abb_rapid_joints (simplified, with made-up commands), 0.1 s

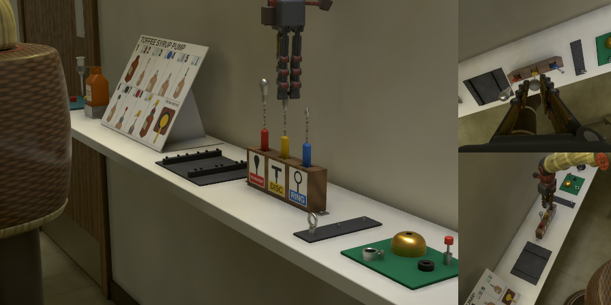R joints 45 25 32 81 0 41 166, 468 -437 232, 0 0 -100, -52 -85 0, 25. Torso joints 427. Camera -668 -1382 482, 69 67 -25, 70 -72 -1
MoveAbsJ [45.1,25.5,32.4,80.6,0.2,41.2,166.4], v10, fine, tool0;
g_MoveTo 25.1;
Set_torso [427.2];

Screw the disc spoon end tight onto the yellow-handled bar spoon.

MoveAbsJ [45.1,25.6,32.3,80.5,0.2,41.4,160.5], v10, fine, tool0;
g_MoveTo 38.2;
